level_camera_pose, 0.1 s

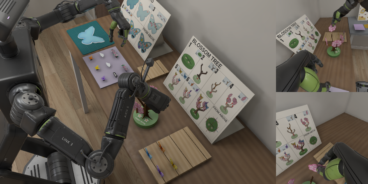R 97 921 739, 17 85 49, 83 14 -53, 0, tips 15 38 124, 17 50 125, 7 44 65, -10 42 58, -21 41 52. L -102 891 1077, -26 88 -39, -86 -3 50, 29, tips 15 -17 124, 15 -77 126, 6 -43 74, -10 -40 66, -21 -39 59. Base. Camera 1144, 0 76 65, 100 0 0
R524730435517585549583514447000t500500500i500500500m500500500r500500500l500500500 L474723519474588461414497550029t500500500i500500500m500500500r500500500l500500500 B500500500

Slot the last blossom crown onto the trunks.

R521728439535580549574508434000t501506498i501493497l501500501
